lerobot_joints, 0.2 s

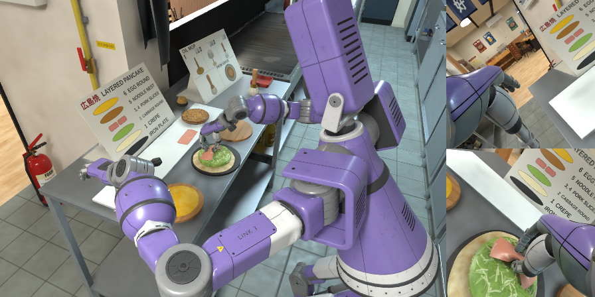R joints 81 41 -58 103 45 -71 34, 568 -121 54, 0 0 -100, 95 33 0, 17, tips 15 31 124, 21 63 125, 4 63 125, -12 63 122. L joints 103 73 -73 107 50 -49 46, 602 336 190, 34 0 -94, -94 0 -34, 96, tips 15 12 123, 21 -106 124, 4 -106 125, -13 -107 122. Torso joints 424. Base. Camera -31 699 824, 44 -67 -60, -83 -56 2
{"right_j1.pos": 80.7, "right_j2.pos": 40.8, "right_j3.pos": -57.8, "right_j4.pos": 103.2, "right_j5.pos": 45.2, "right_j6.pos": -71.1, "right_j7.pos": 34.4, "right_grip.pos": 17, "right_thumb_x.pos": 15.4, "right_thumb_y.pos": 31.0, "right_thumb_z.pos": 124.3, "right_index_x.pos": 21.1, "right_index_y.pos": 62.5, "right_index_z.pos": 125.2, "right_middle_x.pos": 3.7, "right_middle_y.pos": 62.7, "right_middle_z.pos": 125.3, "right_ring_x.pos": -12.2, "right_ring_y.pos": 63.2, "right_ring_z.pos": 121.7, "left_j1.pos": 102.6, "left_j2.pos": 73.4, "left_j3.pos": -73.3, "left_j4.pos": 107.1, "left_j5.pos": 50.2, "left_j6.pos": -48.6, "left_j7.pos": 45.9, "left_grip.pos": 100, "left_thumb_x.pos": 15.1, "left_thumb_y.pos": 12.0, "left_thumb_z.pos": 123.1, "left_index_x.pos": 21.1, "left_index_y.pos": -105.7, "left_index_z.pos": 124.2, "left_middle_x.pos": 4.0, "left_middle_y.pos": -106.2, "left_middle_z.pos": 125.3, "left_ring_x.pos": -12.5, "left_ring_y.pos": -106.9, "left_ring_z.pos": 121.6, "t1.pos": 424.2, "forward.pos": 0.0, "left.pos": 0.0, "turn_left.pos": 0.0}

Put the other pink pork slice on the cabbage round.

{"right_j1.pos": 80.6, "right_j2.pos": 41.3, "right_j3.pos": -57.6, "right_j4.pos": 104.4, "right_j5.pos": 45.3, "right_j6.pos": -71.6, "right_j7.pos": 34.8, "right_grip.pos": 26, "right_thumb_x.pos": 15.4, "right_thumb_y.pos": 26.0, "right_thumb_z.pos": 124.3, "right_index_x.pos": 21.1, "right_index_y.pos": 67.5, "right_index_z.pos": 125.2, "right_middle_x.pos": 3.7, "right_middle_y.pos": 67.7, "right_middle_z.pos": 125.3, "right_ring_x.pos": -12.2, "right_ring_y.pos": 68.3, "right_ring_z.pos": 121.7, "left_j1.pos": 102.6, "left_j2.pos": 73.4, "left_j3.pos": -73.3, "left_j4.pos": 107.1, "left_j5.pos": 50.2, "left_j6.pos": -48.6, "left_j7.pos": 45.9, "left_grip.pos": 100, "left_thumb_x.pos": 15.1, "left_thumb_y.pos": 12.0, "left_thumb_z.pos": 123.1, "left_index_x.pos": 21.1, "left_index_y.pos": -105.7, "left_index_z.pos": 124.2, "left_middle_x.pos": 4.0, "left_middle_y.pos": -106.2, "left_middle_z.pos": 125.3, "left_ring_x.pos": -12.5, "left_ring_y.pos": -106.9, "left_ring_z.pos": 121.5, "t1.pos": 424.2, "forward.pos": 0.0, "left.pos": 0.1, "turn_left.pos": 0.0}
